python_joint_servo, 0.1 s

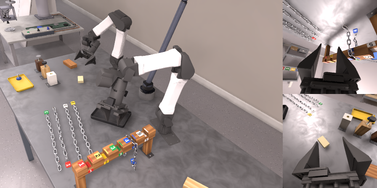R joints -55 -11 144 47 31 75, 300 -354 116, 71 48 -52, 66 -71 24, 75. L joints 8 -12 109 61 108 42, 337 285 153, 39 26 -88, -60 80 -3, 50. Camera 625 977 839, -42 -70 -58, -88 46 8
right.servo_j([-0.969, -0.190, 2.505, 0.815, 0.547, 1.302])
right.gripper.move(0.075)
left.servo_j([0.145, -0.204, 1.899, 1.072, 1.891, 0.737])
left.gripper.move(0.050)

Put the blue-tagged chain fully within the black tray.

left.servo_j([0.288, -0.147, 1.903, 1.190, 2.147, 1.014])
